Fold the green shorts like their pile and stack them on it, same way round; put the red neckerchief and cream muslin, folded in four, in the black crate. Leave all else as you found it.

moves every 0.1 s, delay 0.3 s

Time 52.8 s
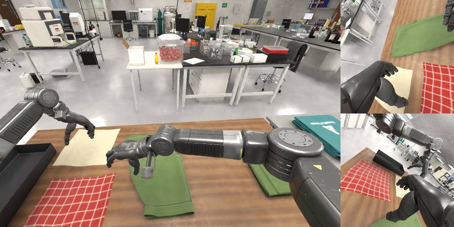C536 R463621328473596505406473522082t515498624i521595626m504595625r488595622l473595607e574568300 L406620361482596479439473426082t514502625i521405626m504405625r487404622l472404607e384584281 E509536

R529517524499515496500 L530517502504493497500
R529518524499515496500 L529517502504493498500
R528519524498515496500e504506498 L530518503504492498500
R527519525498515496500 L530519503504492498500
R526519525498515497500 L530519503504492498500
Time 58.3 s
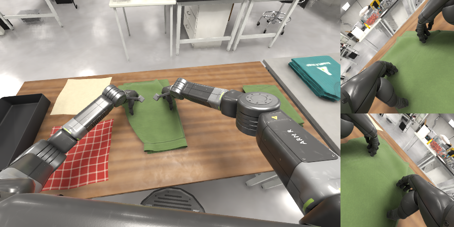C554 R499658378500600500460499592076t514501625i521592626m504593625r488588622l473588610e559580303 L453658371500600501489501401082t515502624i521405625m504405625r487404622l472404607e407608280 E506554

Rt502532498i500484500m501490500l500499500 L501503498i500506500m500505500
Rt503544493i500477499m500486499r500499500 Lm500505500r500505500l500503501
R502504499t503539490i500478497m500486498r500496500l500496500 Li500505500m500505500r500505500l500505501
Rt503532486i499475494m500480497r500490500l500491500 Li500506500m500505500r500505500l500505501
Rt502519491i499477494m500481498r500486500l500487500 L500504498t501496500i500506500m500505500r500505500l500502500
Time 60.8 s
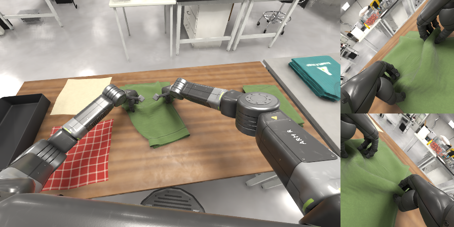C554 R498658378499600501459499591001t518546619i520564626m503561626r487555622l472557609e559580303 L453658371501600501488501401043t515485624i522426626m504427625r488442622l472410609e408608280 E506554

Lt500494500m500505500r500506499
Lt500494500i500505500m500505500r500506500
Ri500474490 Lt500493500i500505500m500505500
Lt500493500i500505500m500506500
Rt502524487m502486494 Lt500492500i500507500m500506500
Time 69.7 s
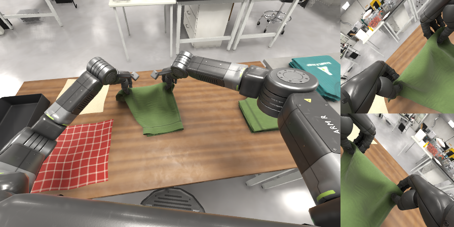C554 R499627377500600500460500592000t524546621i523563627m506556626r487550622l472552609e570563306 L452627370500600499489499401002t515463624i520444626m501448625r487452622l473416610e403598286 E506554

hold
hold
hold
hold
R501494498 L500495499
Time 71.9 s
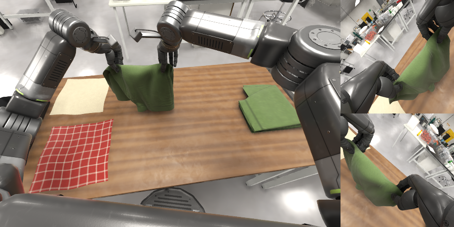C554 R496593365502599486483515597000t524545621i523563627m506556626r487550622l472552609e567541307 L449593369500600501466501406002t516463624i520444626m501448625r487452622l473416610e398584293 E506554

R495493483494509499500 L497492497500508500500
R495494483494509500500 L498493497500508500500
R495495484494509500500 L498494497500508500500
R495496483494509500500 L498495498500508500500
R494497484494509501500 L499496497500508501500
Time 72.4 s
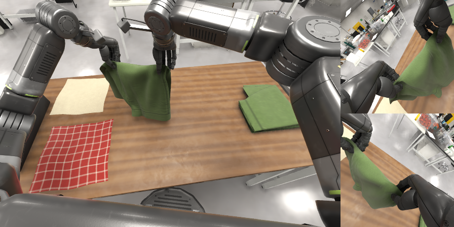C554 R493589357501597475499525597000t524545621i523563627m506556626r487550622l472552609e563539307 L447590368500600501452501412002t516463624i520444626m501448625r487452622l473416610e397582293 E506554

R494497483494509501500e492497500 L499498497500508501500
R494498483494509501500e492497500 L499498497500508500500
R494498483494509501500 L499498497500508500500i499527487
R494499484494509501500 L499499496500508500500
R493499483494509501500 L499498496500508500500
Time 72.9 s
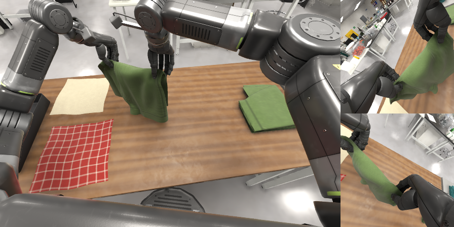C554 R490588350496594466512534593000t524545621i523563627m506556626r487550622l472552609e561538307 L446589367500600500441500419001t516463624i520444626m501448625r487452622l473416610e396581293 E506554

R493499483494509501500 L500498496500507500500
R492499483495509502500 L500498496500507500500
R493499483495510502500 L500498496500507500500
R493499483496510502500 L500498496500507500500
R492499482496510501500 L501498495500507500500
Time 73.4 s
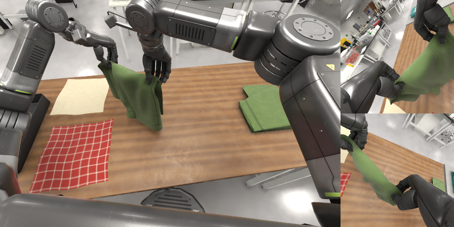C554 R485589341487590458527544585000t524545621i523562627m506556626r487550622l472552609e558539307 L445589366500600500430500429001t517463624i520444627m501448625r487452622l473416610e396581292 E506554

R491499482497510501500 L501498495500507500500
R490499482498511500500e493498499 L501498495500507500500
R490499482499511500500e493490498 L501498495500506501500
R491498483500511500500e493484497 L502498494500505501500
R490498482500511500500 L502498494500505500500
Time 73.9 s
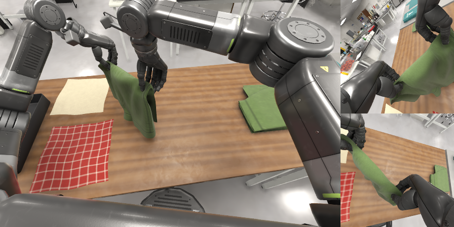C554 R480589333477587456540550577000t524545621i523562627m506556626r487550622l472552609e555540307 L445589365501600500422501438001t517463624i520444627m501448625r487452622l473416610e396580292 E506554

R489498481500511500500t498531482 L502498494501506500500
R489498482500510500500 L502498494500506500500
R490499484500509500500 L502499494500505500500
R491499486500509500500m499486493l500499500 L502499494500504500500
R493499488500507500500i496471487 L502499495500503500500
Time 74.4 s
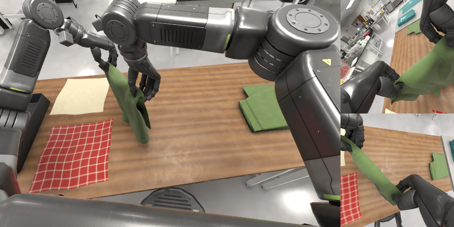C554 R474588325469587461554550568000t523545621i523562627m506556626r487550622l472552609e552535307 L445588362500600501416501446001t517463624i520444627m501448625r487452622l473416610e395580292 E506554

R495498491500505500500 L502498496500502500500
hold
R500498497
hold
hold
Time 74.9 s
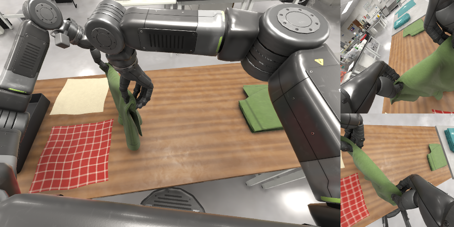C554 R470588320465587465562550561000t523545621i523563627m503556626r487550622l472551609e549535306 L446588360501600500413501451001t517463624i520444627m501448625r487452622l473416610e395580292 E506554

hold
R501499498
hold
hold
hold
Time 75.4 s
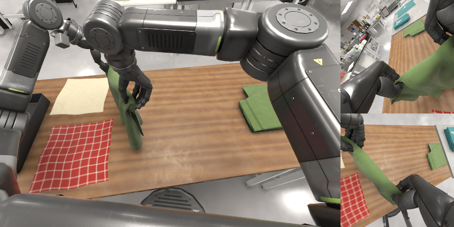C554 R470588319465587465562550561000t523545621i523563627m503556626r487550622l472551609e549535306 L446588360501600500413501451001t517463624i520444627m501448625r487452622l473416610e395580292 E506554

hold
hold
hold
hold
hold
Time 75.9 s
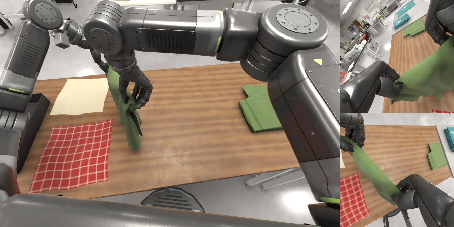C554 R469588319465587465562550561000t523545621i523563627m503556626r487550622l472551609e549535306 L446588360501600500413501451001t517463624i520444627m501448625r487452622l473416610e395580292 E506554

B500499499
B503494497
B507486492
B511477486
B515468481
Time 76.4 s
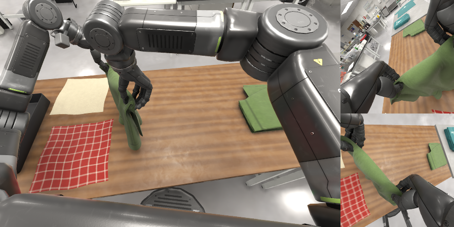C554 R470588319465587465562550561000t523545621i523563627m503556626r487550622l472551609e550535306 L446588360501600500413501451001t517463624i520444627m501448625r487452622l473416610e396580293 E506554

B519460477
B522453473
R501499499 B524447469
Lt503461478 B526444467
B528439465
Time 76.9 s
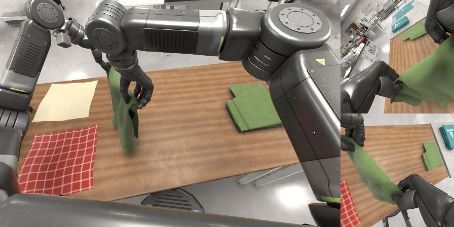C554 R471588320465587465562550561000t523545621i523563627m503556626r487550622l472551609e551535307 L447588361501600500413501451001t518462624i520444627m501448625r487452622l473416610e397580293 E506554

Lm504513494 B528439464
B528436463
B527438464
B527440465
B525445467
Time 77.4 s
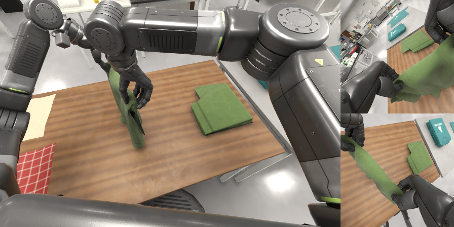C554 R470588319465587465562550561000t523545621i523563627m503556626r487550622l472551609e550535306 L446589360501600500413501451001t518462624i520444627m502448626r487452622l473416610e396580292 E506554

B523449470
B521455474
B518462478
B515470482
B510478487
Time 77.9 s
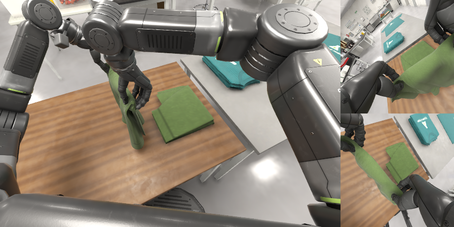C555 R469588319464587465562550561000t523545622i523563627m503556626r487550622l472551609e550535306 L445588360500600500413500451001t519462624i521444627m506448626r487452621l473416610e397580293 E506554

B506487492
hold
hold
R498499499500500499500
hold
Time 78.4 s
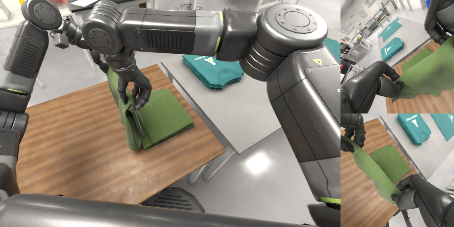C555 R469588319464587465562550561000t523545622i523563627m503556626r487550622l472551609e547535305 L445588360500600500413500451001t520462624i521444627m506448626r487452621l473416610e393580291 E506554

R504499500
hold
hold
hold
hold
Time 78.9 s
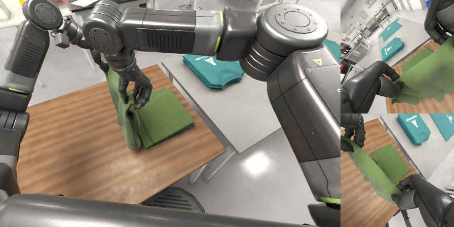C554 R470588319465587465562549561000t523545622i523563627m503556626r487550622l472551609e549535306 L446588360501600500413501451001t520462624i521444627m506448626r487453621l473416610e396580292 E506554

hold
hold
hold
hold
hold
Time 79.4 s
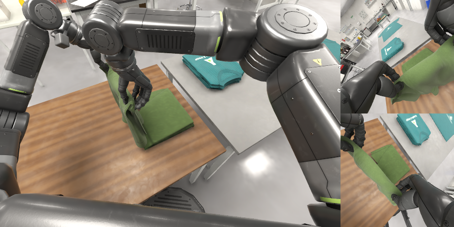C554 R469588319465587465562549561000t523545622i523563627m503556626r487550622l472551609e548535306 L446588360501600500413501451001t520462624i521444627m506448626r487453621l473416610e395580292 E506554

hold
hold
hold
hold
hold
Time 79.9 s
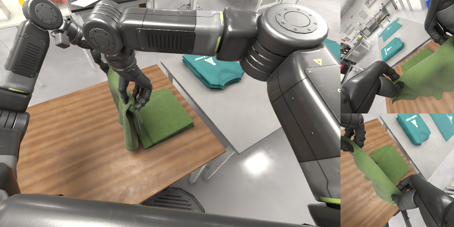C554 R470588319465587465562550561000t523545622i523563627m503556626r487550622l472551609e548535306 L446588360501600500413501451001t520462624i521444627m506448626r487453621l473416610e395580292 E506554

hold
hold
hold
hold
hold
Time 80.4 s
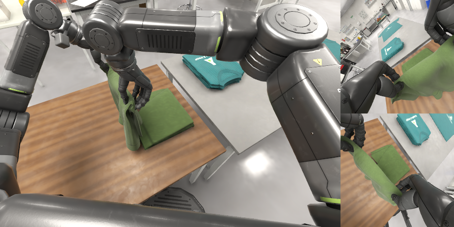C554 R470588319465587465562550561000t523545622i523563627m503556626r487550622l472551609e548535306 L446588360501600500413501451001t520462624i521444627m506448626r487452621l473416610e395580292 E506554

hold
hold
hold
hold
hold
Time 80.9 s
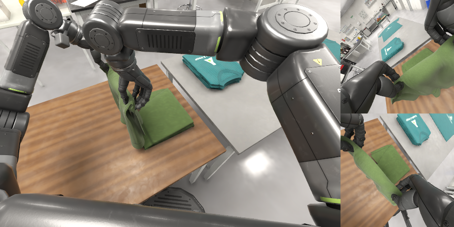C554 R470588319465587465562550561000t523545622i523563627m503556626r487550622l472551609e548535306 L446588360501600500413501451001t520462624i521444627m506448626r487452621l473416610e395580292 E506554

hold
hold
hold
hold
hold
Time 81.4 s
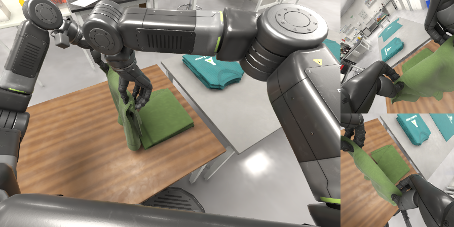C554 R470588319465587465562550561000t523545622i523563627m503556626r487550622l472551609e548535306 L446588360501600500413501451001t520462624i521444627m506448626r487453621l473416610e395580292 E506554

hold
hold
hold
hold
hold
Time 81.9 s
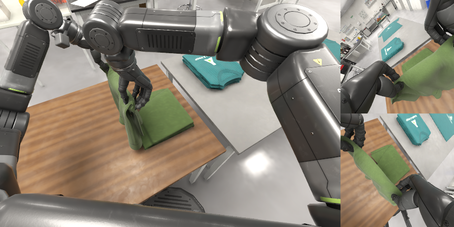C554 R470588319465587465562550561000t523545622i523563627m503556626r487550622l472551609e548535306 L446588360501600500413501451001t519462624i521444627m506448626r487453621l473416610e395580292 E506554

hold
hold
hold
R500501498 L500500498
R498503497 L498502497
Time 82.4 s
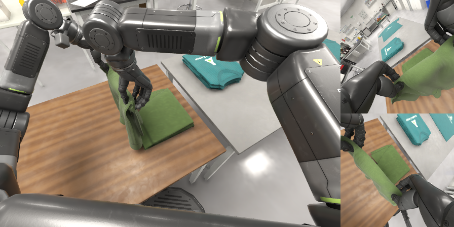C554 R470588319465587465562550561000t523545622i523563627m503556626r487550622l472551609e548535306 L446588360501600500413501451001t519462624i521444627m506448626r487452621l473416610e395580292 E506554

R496506496 L496505496
R496508496 L495507495
R497510496 L496510495
R498512496500500501500 L497511496
R500513497 L500512498
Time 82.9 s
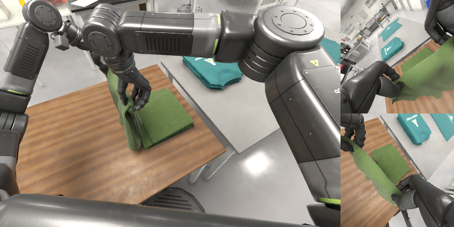C554 R468590319465587465562550561000t523545622i523563627m503556626r487550622l472551609e547536306 L445590360501600500413501451001t519462624i521444627m506448626r487452621l473416610e394581290 E506554

R502513499 L502513499
R504513501 L504513501500500501500
R506513502 L506513502
R507513502 L507512502
R508513502 L507512502
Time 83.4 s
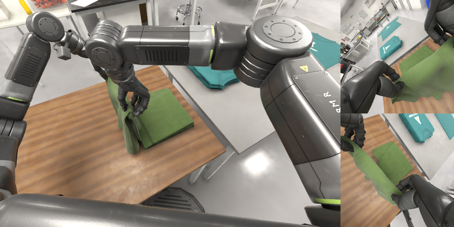C554 R467596318464586465562550561000t523545622i523563627m503556626r487550622l472551609e547539307 L444596359501600500413501451001t519462624i521444627m506448626r487453621l473416610e393584288 E506554

R508512503e505511502 L508512503
R509511503e505518502 L509512503
R510511504 L510511504e506505502
R511510504 L511509504
R511509505 L511508505
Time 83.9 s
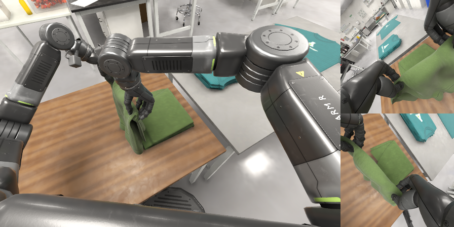C554 R470604320464586465562550561000t523545622i523563627m503556626r487550622l472551609e550545308 L447604361500600500413500451001t519462624i521444627m506448626r487452621l473416610e395587288 E506554

R512510504 L511510504
R512508505 L511507505
R512507505 L512506505
R512507505e509510500 L512506505
R512506505e509513500 L512506505
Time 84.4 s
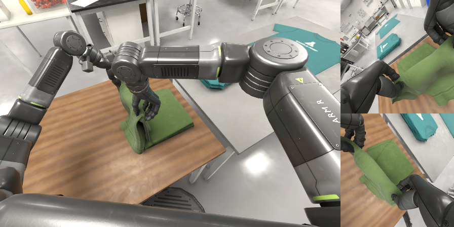C554 R475610323464586465562550561000t523545622i523563627m503556626r487550622l472551609e555549308 L452610363500600500413500451001t519462624i521444627m506448626r487452621l473416610e399590290 E506554

R512506505e508513500 L513505506
R513506505e508511500 L513506506
R513505505e510509499 L513505506
R513505506 L513504506
R514504506 L513503506
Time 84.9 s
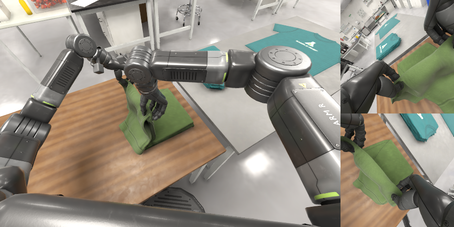C554 R480613326464587465562550561000t523545622i523563627m503556626r487550622l472551609e558553308 L457613366500600500413500451001t519462624i521444627m506448626r487453621l473416610e402591292 E506554

R514505506 L514504506
R513503506 L513503505
R512502505 L512502505
R509500503 L509500504
R507500502 L507499502
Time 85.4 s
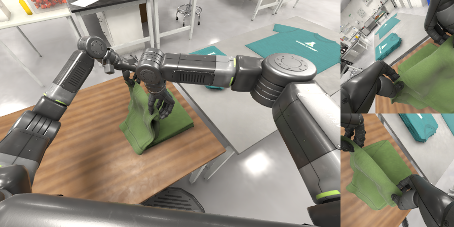C554 R486617329464586465562550561000t523545622i523563627m503556626r487550622l472551609e564556308 L463616370500600500413500451001t519462624i521444627m506448626r487453621l473416610e408592295 E506554

hold
hold
hold
hold
hold
